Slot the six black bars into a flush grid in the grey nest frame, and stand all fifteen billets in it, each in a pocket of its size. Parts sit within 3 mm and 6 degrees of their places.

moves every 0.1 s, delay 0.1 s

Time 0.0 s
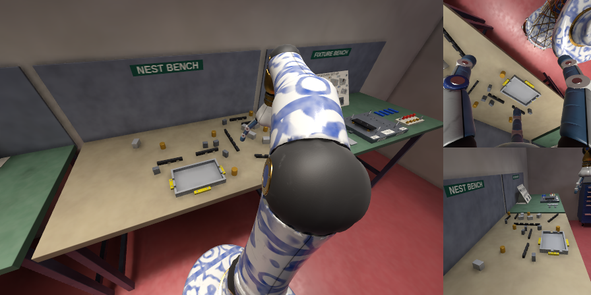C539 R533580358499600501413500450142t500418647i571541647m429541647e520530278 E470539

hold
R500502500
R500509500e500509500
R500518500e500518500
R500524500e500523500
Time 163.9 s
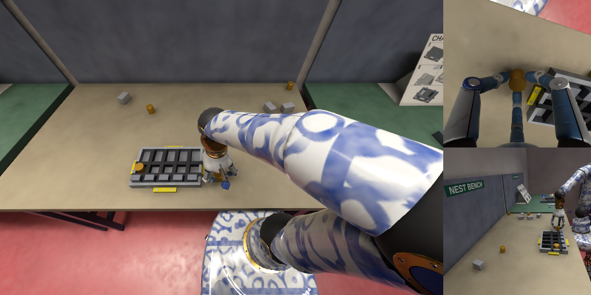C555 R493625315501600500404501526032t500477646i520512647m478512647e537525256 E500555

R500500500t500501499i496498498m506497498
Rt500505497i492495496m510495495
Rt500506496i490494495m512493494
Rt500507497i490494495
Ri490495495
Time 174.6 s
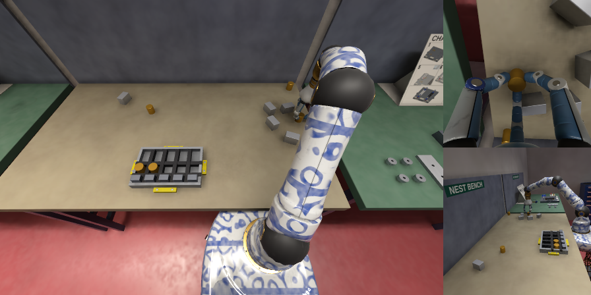C555 R587625389500600501410500543029t500478647i519511647m480512647e553545316 E500555

R500500500499500500500t500510495i489493494m513492493
Rt500509496i490494495m511493494
hold
R500498499
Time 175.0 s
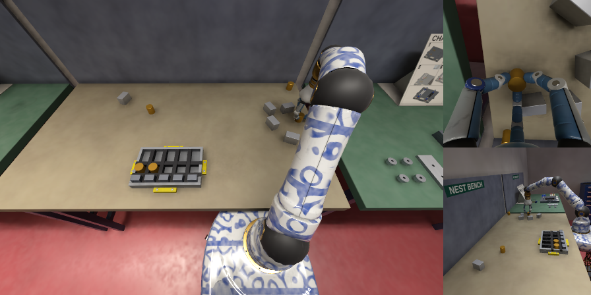C555 R587625389500600500410500543027t500478646i518510646m482511646e553546317 E500555

R500491499
R498482499
R488474494
R475470488t500509496i489494495
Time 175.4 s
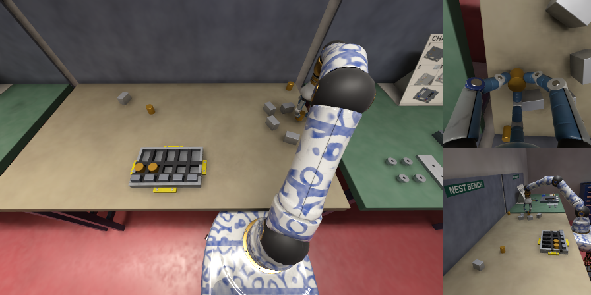C555 R584619387500600500410500543027t500478646i518510646m482511646e551543314 E500555

R459475480t500510496i488493494m512492494
R448485475500500500500t500512495i486492493m514491493
R443491472m515490492
R442493472
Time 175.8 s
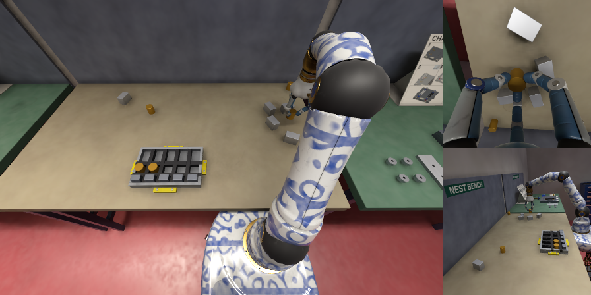C555 R565612378500600501410500543027t500479646i518510646m482511646e542533301 E500555

R442494472
R442495472
R443496472
R442497472
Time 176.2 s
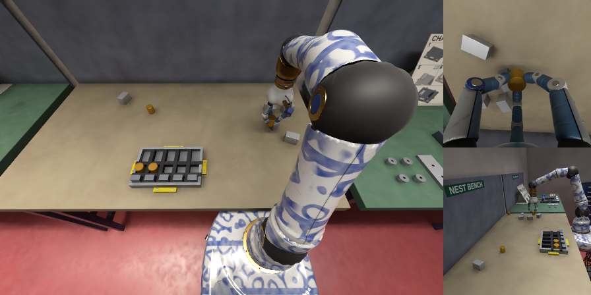C555 R543610368500600501410500543026t500479646i518510646m482511646e537529290 E500555

R442498472
R442499472
R442499472
R443499472
